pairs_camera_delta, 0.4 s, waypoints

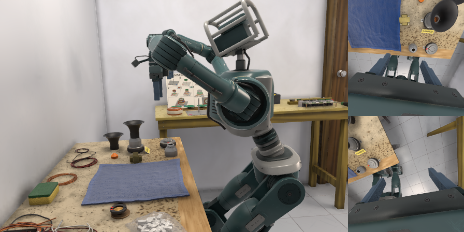R -19 -212 1561, 4 98 20, 9 -20 98, 110. L -62 -81 1175, 4 98 20, 8 -20 98, 77. Base. Camera 422, -4 -98 -20

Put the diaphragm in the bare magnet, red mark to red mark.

R: position x=+0 y=+0 z=+0 | L: position x=-30 y=+86 z=-124 rotation rx=-0.2 ry=-3.6 rz=-0.7 grip=-11 | base forward=+0 left=+0 turn_left=+0.0
